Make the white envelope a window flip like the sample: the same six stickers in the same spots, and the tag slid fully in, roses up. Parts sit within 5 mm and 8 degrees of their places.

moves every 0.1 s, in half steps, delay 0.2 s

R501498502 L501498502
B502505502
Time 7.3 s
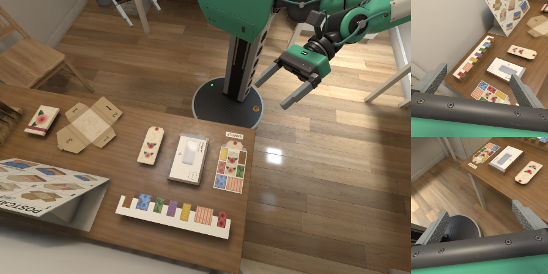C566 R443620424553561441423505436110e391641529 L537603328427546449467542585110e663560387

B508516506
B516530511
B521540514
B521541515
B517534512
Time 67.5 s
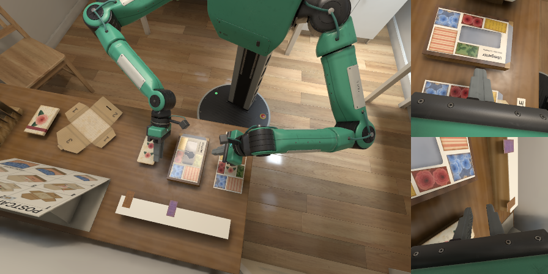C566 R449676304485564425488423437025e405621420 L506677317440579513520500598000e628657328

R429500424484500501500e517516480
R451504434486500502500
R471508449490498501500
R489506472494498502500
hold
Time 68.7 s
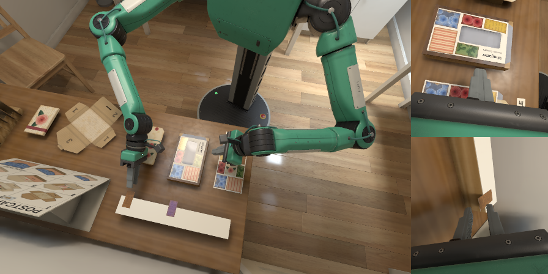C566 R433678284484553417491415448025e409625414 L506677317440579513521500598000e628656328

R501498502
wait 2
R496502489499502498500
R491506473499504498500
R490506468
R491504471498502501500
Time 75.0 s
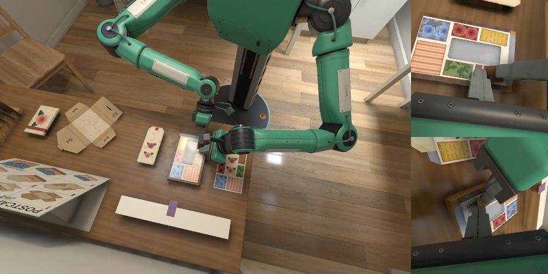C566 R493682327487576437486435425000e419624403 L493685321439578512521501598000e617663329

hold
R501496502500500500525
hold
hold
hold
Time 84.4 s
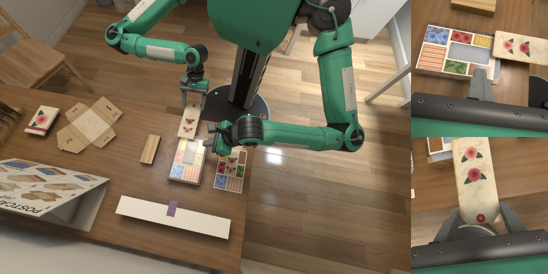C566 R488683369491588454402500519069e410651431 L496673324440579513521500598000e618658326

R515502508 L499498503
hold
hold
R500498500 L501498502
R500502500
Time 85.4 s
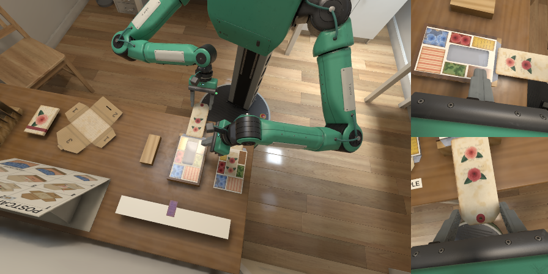C566 R493686370491589455402501520069e413654429 L496673324440579513521500598000e617658325

R496500482498500501500
R496502474
R493502466496500501500
R493502458494500502500
R490502449494500502500
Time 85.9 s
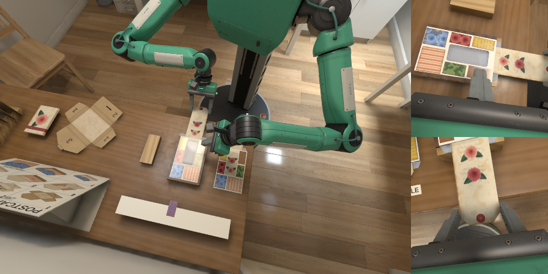C566 R491687365491589454402500520069e413654427 L496673324440579513521500598000e617658325

R489502440e503488482
R487500435497498499500e504484480
R489500432e507486477
R488500437498500501500
R488498445
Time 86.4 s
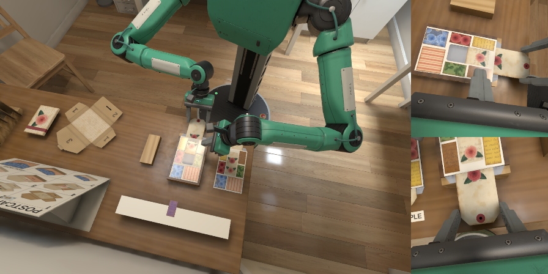C566 R488688348491587452402500519069e415651423 L496673324440579513521500598000e617658325

R490498455
R495498470
R498498482
R499498490
R498498492
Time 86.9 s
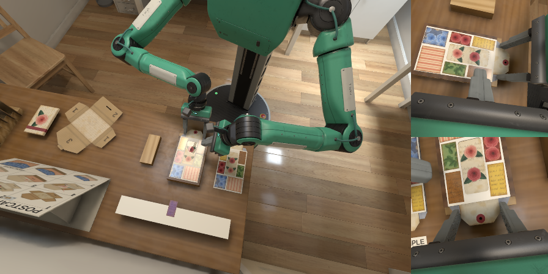C566 R486688338491587452402500519069e417650418 L496673324440579513521500598000e617658325

hold
hold
hold
R499498498498500501521
R500498500
hold
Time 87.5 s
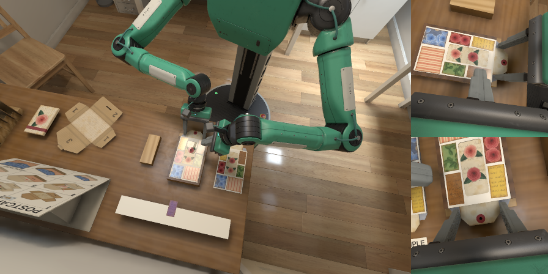C566 R486688337491588453402500519070e417650418 L496673325440579513521500598000e617658326

R500496506500500500500 L503494503
R501484515500500500500 L507476502
R503468522 L513456500
R506448532 L521432500e503480489
R509434539 L525420498e504474486
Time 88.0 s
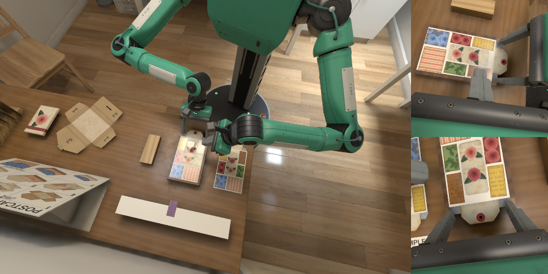C566 R486685339491588453402500519090e416649418 L497669324440579513520500598000e618656324

R508428544 L523424499
R508432544 L517442501
R505444536 L509468501
R505458528
R502476514
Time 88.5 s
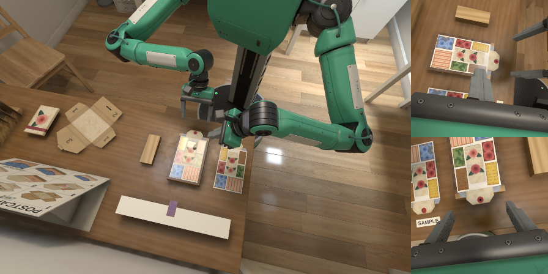C566 R489668349491587452402500519090e414642417 L502653323440579513520500598000e619650321

hold
hold
hold
hold
hold
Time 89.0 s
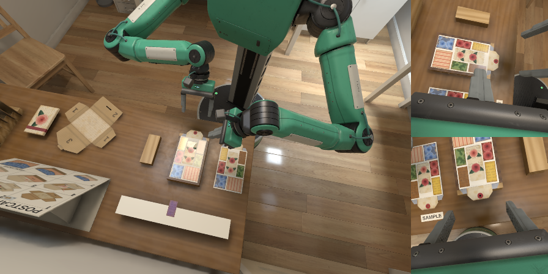C566 R489665351491588453402500519090e414641416 L502653323440579513520500598000e619650321

hold
hold
hold
hold
hold
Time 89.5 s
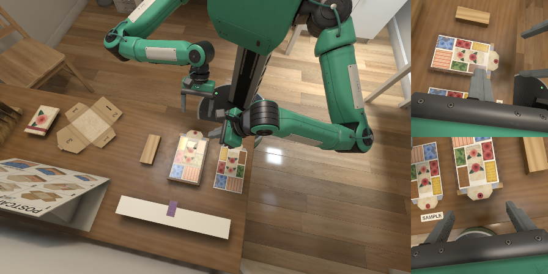C566 R489665351491588453402500519090e414641416 L502653323440579513520500598000e619650321

done
